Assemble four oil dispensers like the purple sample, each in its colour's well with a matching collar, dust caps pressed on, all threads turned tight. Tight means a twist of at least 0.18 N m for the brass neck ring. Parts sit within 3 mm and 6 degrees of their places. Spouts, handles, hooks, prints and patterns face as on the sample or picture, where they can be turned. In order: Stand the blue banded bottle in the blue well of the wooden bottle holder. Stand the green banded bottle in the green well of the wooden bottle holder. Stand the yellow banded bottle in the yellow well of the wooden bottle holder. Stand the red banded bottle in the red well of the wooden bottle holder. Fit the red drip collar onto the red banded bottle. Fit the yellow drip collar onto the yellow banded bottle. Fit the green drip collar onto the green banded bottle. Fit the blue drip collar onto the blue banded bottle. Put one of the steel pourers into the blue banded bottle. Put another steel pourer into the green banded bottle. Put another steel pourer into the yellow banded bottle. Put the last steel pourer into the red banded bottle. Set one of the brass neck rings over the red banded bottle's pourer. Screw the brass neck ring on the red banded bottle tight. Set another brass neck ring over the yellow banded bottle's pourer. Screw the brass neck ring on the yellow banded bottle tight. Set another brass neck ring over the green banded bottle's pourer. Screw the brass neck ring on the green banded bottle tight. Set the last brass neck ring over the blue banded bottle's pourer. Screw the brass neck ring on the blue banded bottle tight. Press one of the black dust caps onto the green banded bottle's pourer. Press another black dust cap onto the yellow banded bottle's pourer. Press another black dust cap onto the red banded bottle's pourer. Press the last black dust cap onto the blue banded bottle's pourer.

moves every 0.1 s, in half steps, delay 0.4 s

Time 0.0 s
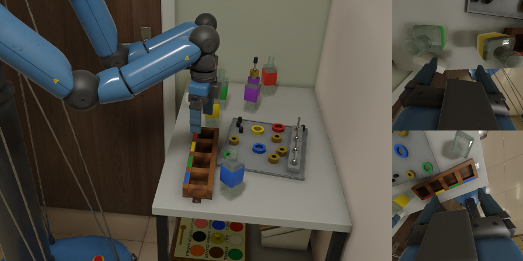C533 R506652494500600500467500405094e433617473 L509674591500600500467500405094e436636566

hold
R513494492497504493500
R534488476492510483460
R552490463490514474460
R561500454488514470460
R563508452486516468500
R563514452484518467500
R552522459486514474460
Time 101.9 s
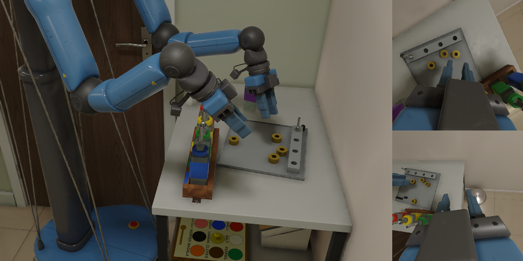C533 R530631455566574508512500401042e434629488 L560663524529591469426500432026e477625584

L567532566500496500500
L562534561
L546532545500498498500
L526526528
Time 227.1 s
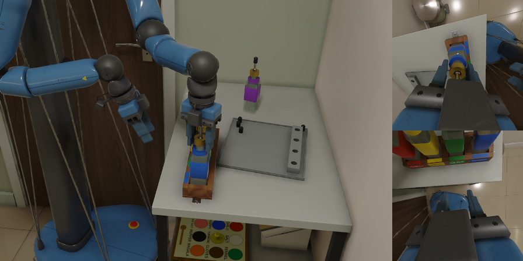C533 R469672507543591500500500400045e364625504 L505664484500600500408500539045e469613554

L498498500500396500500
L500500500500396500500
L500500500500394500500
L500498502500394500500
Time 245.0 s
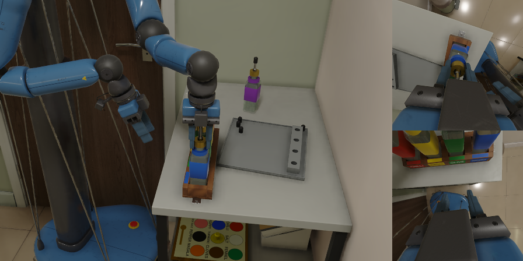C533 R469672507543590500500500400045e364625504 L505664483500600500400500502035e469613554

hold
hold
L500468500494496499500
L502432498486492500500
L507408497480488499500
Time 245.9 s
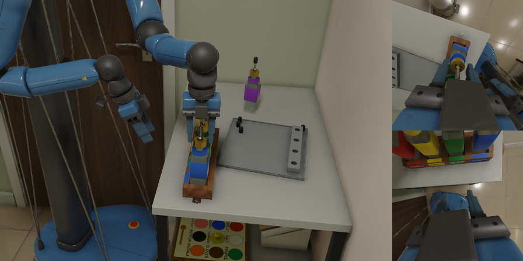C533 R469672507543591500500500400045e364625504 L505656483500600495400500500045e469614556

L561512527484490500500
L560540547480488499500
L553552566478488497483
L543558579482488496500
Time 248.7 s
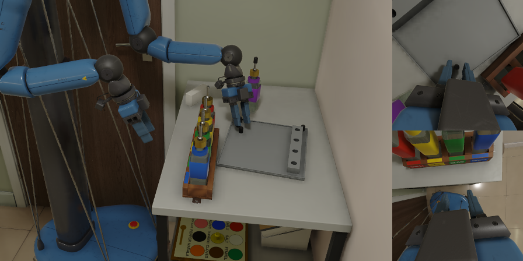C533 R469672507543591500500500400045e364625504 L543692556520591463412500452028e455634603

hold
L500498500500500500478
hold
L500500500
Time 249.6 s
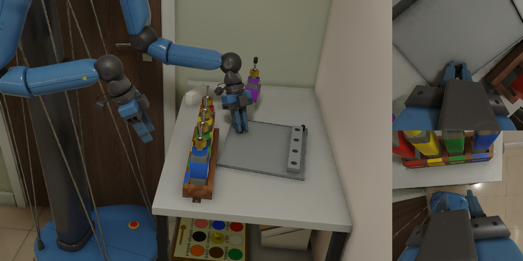C533 R469672507543591500500500400045e364625504 L543697556520591463412500452014e456634603

L498468500
L498436498
L493414491500498500500
L488402482
L482402471500498502500
L477408460500498502500
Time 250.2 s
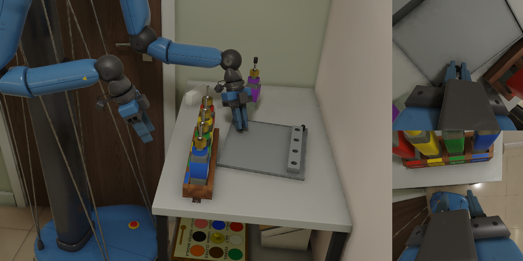C533 R469672507542591500500500400045e364625504 L543692556520591463412500452014e455634603

L471416449500498500500
L462424440500498500500
L457434431
L452444425498498502500
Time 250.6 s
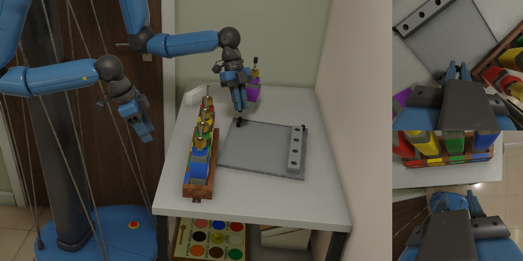C533 R469672507543591500500500400045e364625504 L539672551521591464413500451014e455634602

L449454420
L447460418500498500500
L447464416500498500500
L447466416
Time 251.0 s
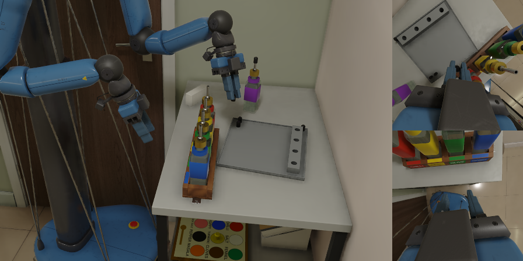C533 R469672507542591500499500400045e364625504 L531655537522591464414501449014e456634599

L447470418498498500500
L450474422
L460484440
L474496458500500502500
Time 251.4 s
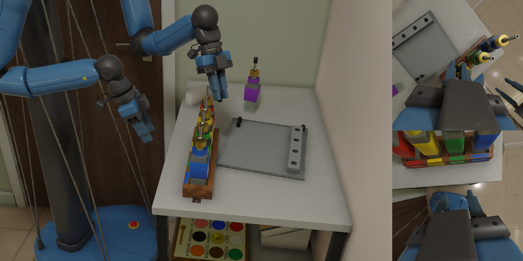C533 R469672507542591500499500400045e364625504 L519647518522591464415500448014e458632591

L487500478
hold
hold
hold
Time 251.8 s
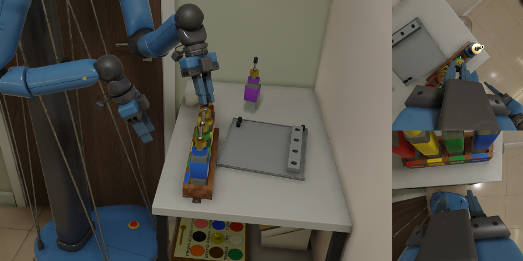C533 R469672507543591500499500400045e364625504 L509642503523591464415500447014e458630582

hold
L498506502
L498514502
L500514502
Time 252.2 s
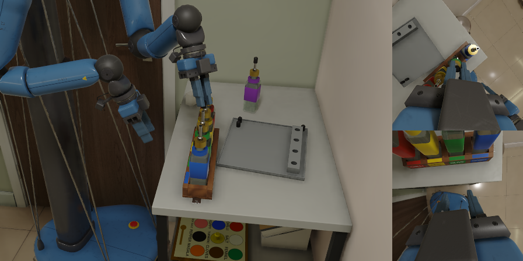C533 R469672507542591500500500400045e364625504 L508642501522591464415500447014e458630581

L500510502
L500510500
L500510500
hold
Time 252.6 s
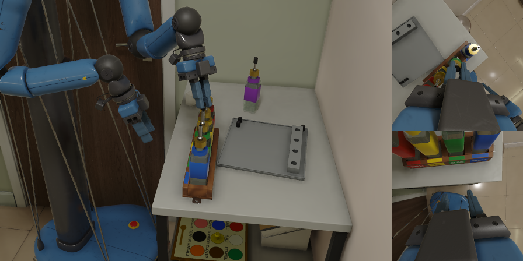C533 R469672507543591500500500400045e364625504 L508644502522591464415500447014e458630581

hold
hold
L500506500
L500512500
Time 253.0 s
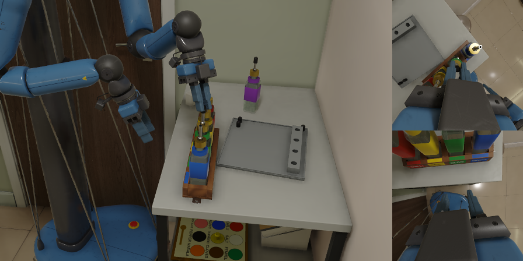C533 R469672507543591500500500400045e364625504 L508646502522591464415500447014e457630582

L500516498
L500516498
L500522498
L502526498
L503530496
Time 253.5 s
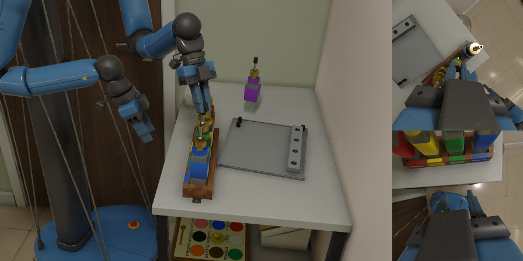C533 R469672507543591500500500400045e364625504 L508648502522591464415500447014e457631583

L503530496
hold
hold
L502518500
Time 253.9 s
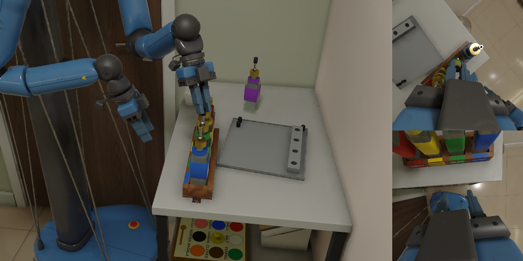C533 R468672507543590499500500400045e364625504 L508648501523590463415500447014e456631583

L500508502
L500498502
L500490502
L500488502
hold
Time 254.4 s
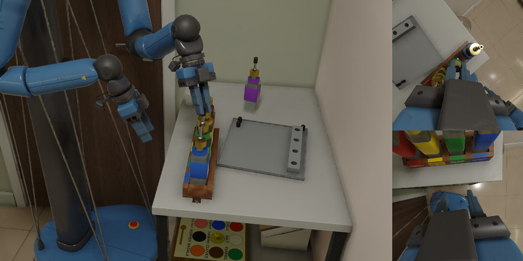C533 R468672507543590500500500400045e364625504 L508649501523590463415500447014e456631583

hold
hold
hold
hold
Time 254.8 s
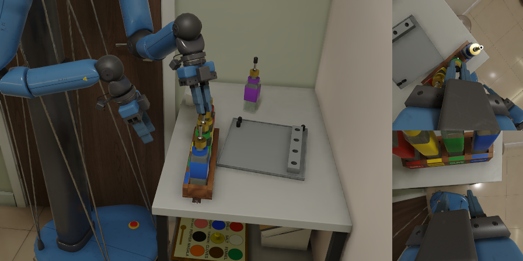C533 R469672506542591500499500400045e364625504 L508648501522591464415500447014e457631583

L500504500
L498508500502500500514
L498506502
hold
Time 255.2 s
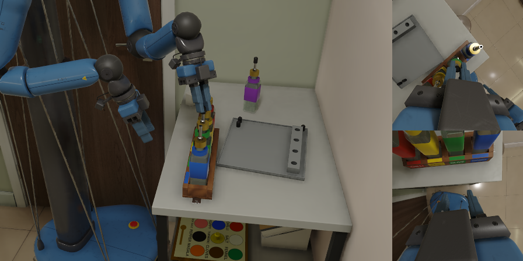C533 R469672507543590500500500400045e364625504 L508647502522590464415500447014e457631583

L500500502500500500500
hold
hold
hold
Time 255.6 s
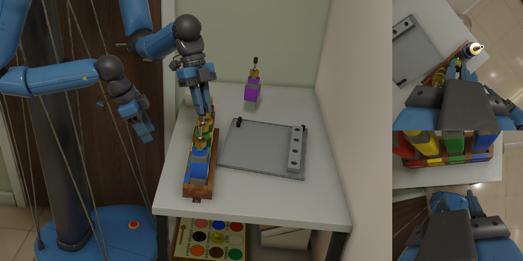C533 R469672507542591500500500400045e364625504 L508649501522591464415500447014e457631583

hold
L502468502
L505440507
L520440517500502500500
L538456530
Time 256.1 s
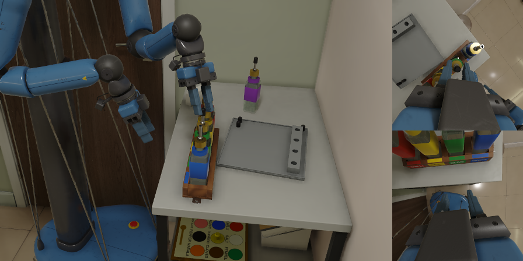C533 R469672507542591500500500400045e364625504 L508649502522591464415500447028e457631583

L555490542500502500500
L565526554500502500500
L568550560500502500500
L564560560500502500500
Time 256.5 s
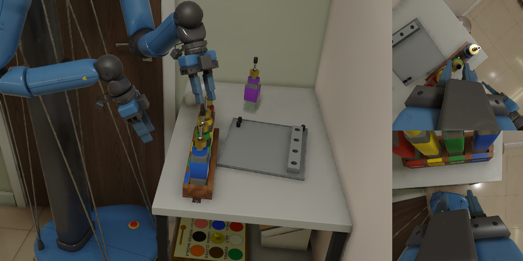C533 R469672507543590500500500400045e364625504 L510639504522591464415500447028e460629580

L558566563500502498500
L551566568500502498500
L542566573500502500500
L534566575500502500500
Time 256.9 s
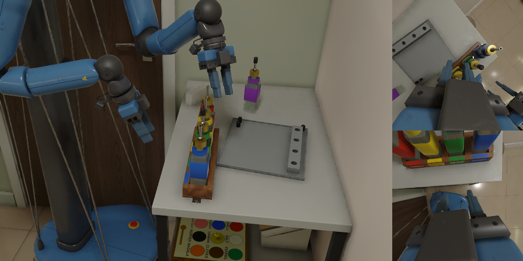C533 R469672507543591500500500400045e364625504 L524643515521591464414500449028e463630585

L525568580500502498500
L519568583500502498500
L512564585500502500500
L508564584502502500500
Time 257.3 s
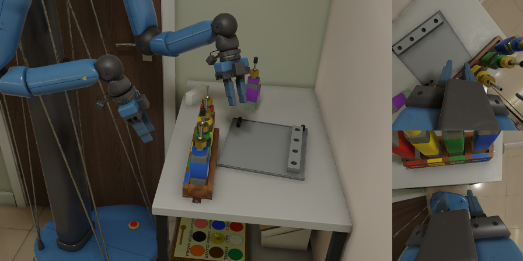C533 R469672507543591500500500400045e364625505 L535657530521591463413499450028e461632594

L507568580502502500500
L506568572500502500500
L505558551500502498500
L502544531
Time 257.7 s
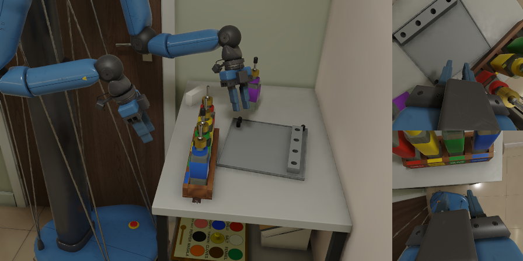C533 R469672507543591500500500400045e364625505 L540673548520590462412499452028e456634601

L502524514
hold
hold
hold
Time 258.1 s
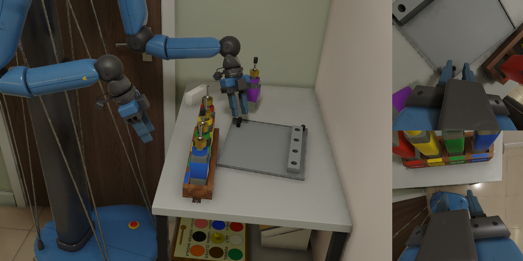C533 R469672507543591500500500400045e364625504 L541687563519590462411500454028e452635605

hold
hold
L500518500
L500536500
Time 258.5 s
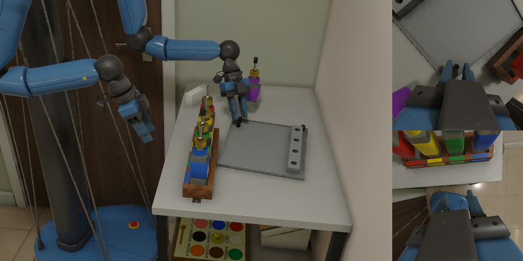C533 R469672507543591500500500400045e364625504 L541690565520590462411500454028e452635605

L500534500
L500522500
L498512500
hold
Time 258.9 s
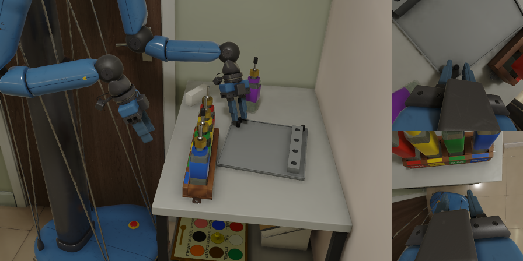C533 R469672507543591500500500400045e364625504 L541693565520591462411500454028e452635605

hold
L500498500500500500478
hold
hold
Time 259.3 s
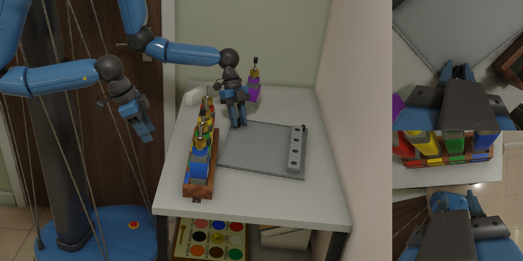C533 R469672507542591500500500400045e364625504 L541698565520591462411500454028e452635605

hold
hold
hold
hold
hold
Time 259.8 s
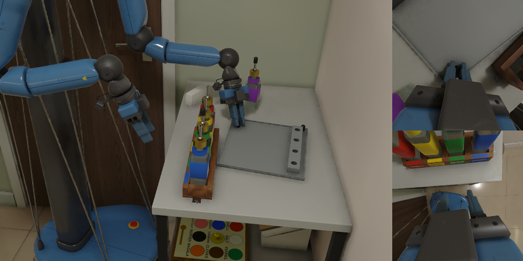C533 R469672507543591500500500400045e364625504 L541697565520591462411500454014e452635605

L500468500
L498432498500498500500
L493410493
L488400484500496502500
L482398473500496502500
L475402462500496500500
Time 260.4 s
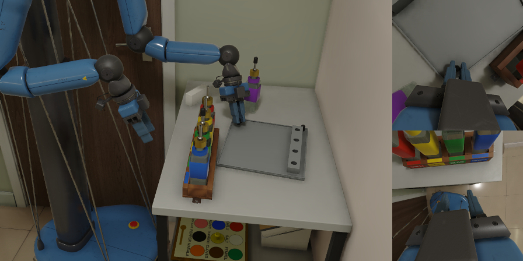C533 R469672507542591500500500400045e364625504 L541692565520590462412500453014e452635605

L467410451500496500500
L460418442
L453432433500496502500
L448442424
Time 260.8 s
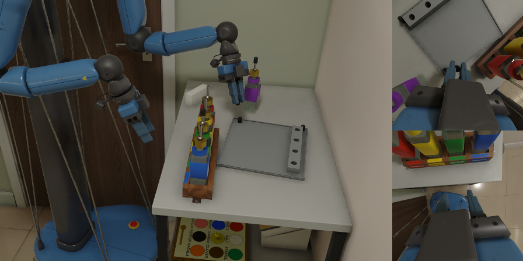C533 R469672507543591500499500400045e364625504 L538670561521591463413500451014e451635605

L445450419500496500500
L443458419
L443462419498498500500
L444466421498496502500
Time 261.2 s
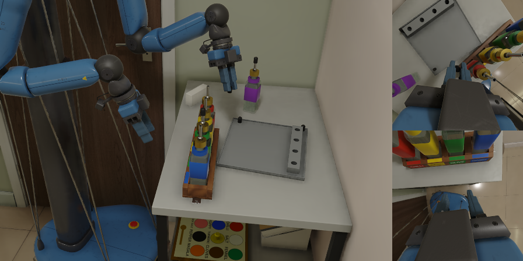C533 R469672507542591500499500400045e364625504 L528653547522591464415500448014e452635602

L456480437
L470494457
L485500480500500500500
hold
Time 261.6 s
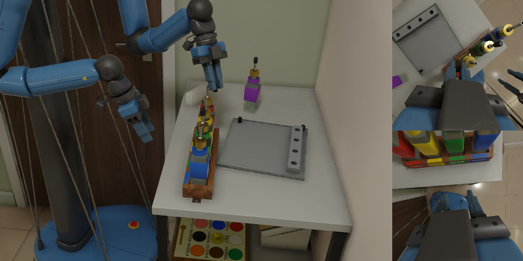C533 R469672507542591500499500400045e364625504 L516644529523591465416501445014e453634597

hold
hold
L500500500
L500502498
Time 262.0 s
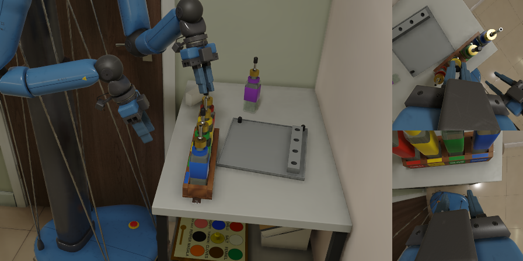C533 R469672507543591500500500400045e364625504 L510642521524591465417500444014e454633593

L498510498
L498514500
L500512502
L500510500
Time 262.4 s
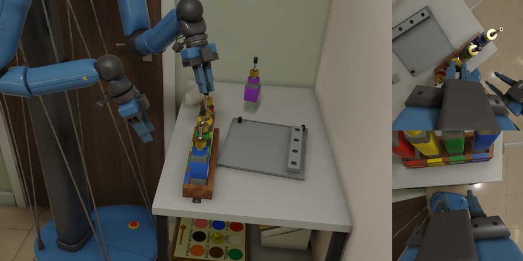C533 R469672507543591500500500400045e364625504 L510642521523591465417500445014e454633593

L500510500
L500508500
hold
hold
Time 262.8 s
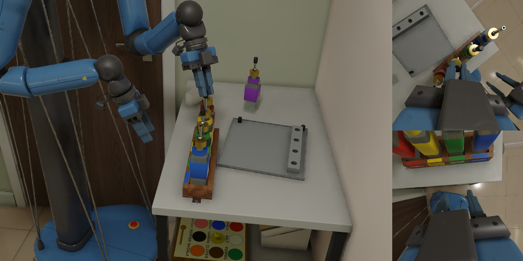C533 R469672507543591500500500400045e364625504 L510645521523591465417500445014e453634594

hold
L500506502
L500512502
L500516500
L500516498
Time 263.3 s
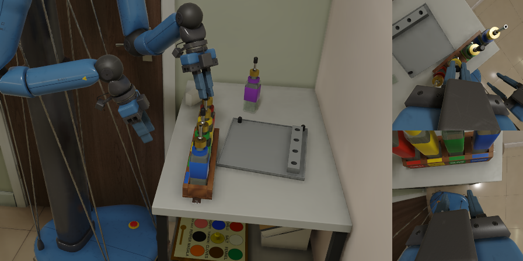C533 R469672507543591500500500400045e364625504 L510647521523591465417500445014e452634594

L502520498
L503526496
L503528496
L503530496
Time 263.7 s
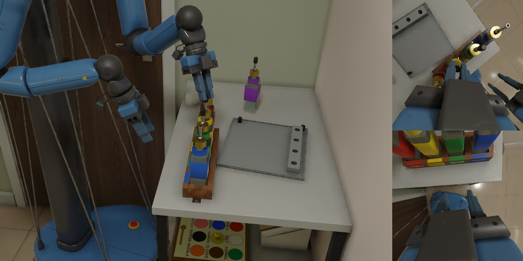C533 R469672507543590500500500400045e364625504 L510648521524590465417500445014e452634595

hold
L502524498
L500514500
L500504502
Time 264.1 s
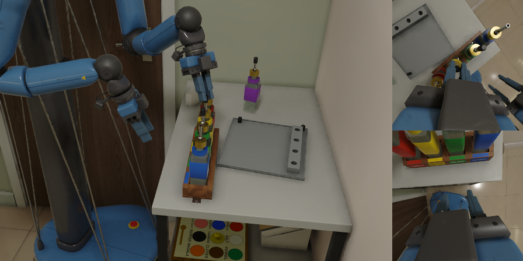C533 R468672507543590500500500400045e364625504 L510649521525590464417501445014e451634595

L500494502
L500486502
L498484502
hold
hold
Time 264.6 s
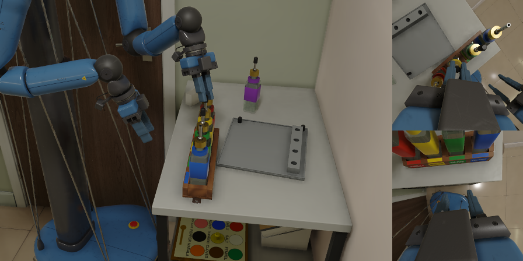C533 R468672507543590500499500400045e364625504 L510649521524590464417500445014e451634596

hold
hold
L500500500
L500504500
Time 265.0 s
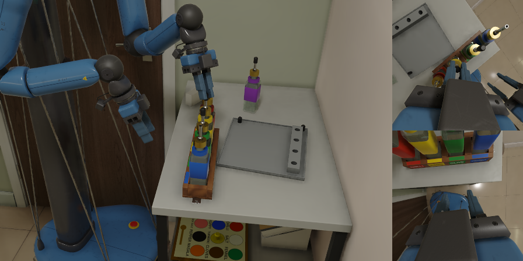C533 R469672507542591500500500400045e364625504 L510647521524591465417500445014e452634595

L500508502
L498508502
L498506500500500500514
L500502500
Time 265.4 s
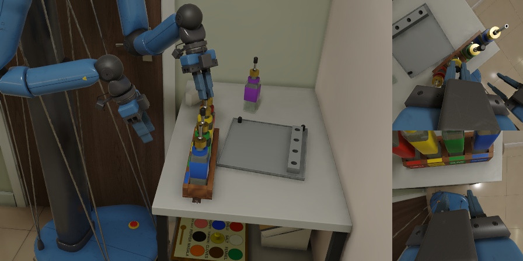C533 R469672507542591500500500400045e364625504 L510647521524591465417500445014e452634595

hold
hold
hold
hold
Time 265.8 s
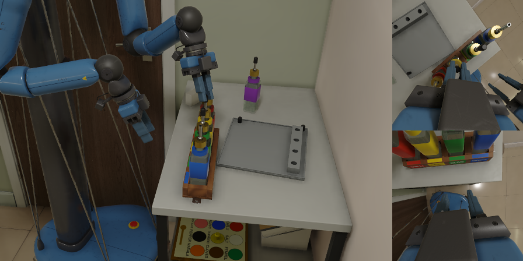C533 R469672507543591500500500400045e364625504 L510649521524591465417500445014e451634595

hold
hold
L492486513500502500500
L484474530500504500500
L472480557500508500500
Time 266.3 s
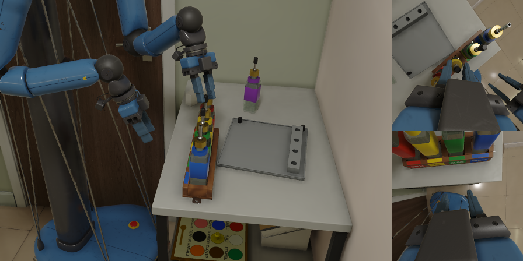C533 R469672507542591500500500400045e364625504 L510649521523591465417500445028e451634595

L462490580500510500500
L461500589500512500500
L469510591500512500500
L492522582500510500500
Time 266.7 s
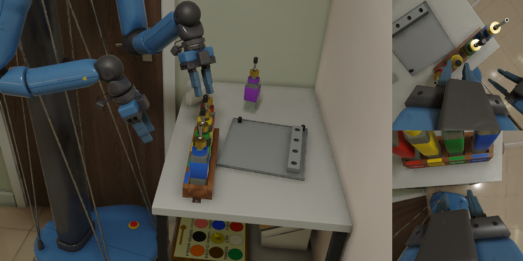C533 R469672507542591500500500400045e364625504 L508646526523591464416500447028e450634597

L516534569502510500500
L543548555502510500500
L562558545500510500500
L573560539500512500500
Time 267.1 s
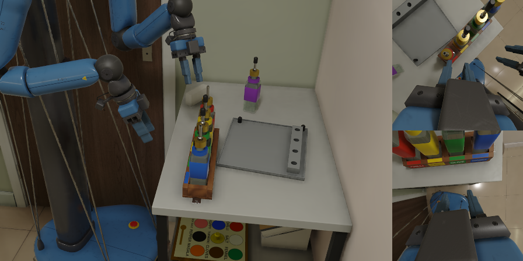C533 R469672507543590500500500400045e364625505 L500647545520590462411500454028e439635610

L574560535502512500500
L574560533502510500500
L574558533500510498500
L572558534500512498500
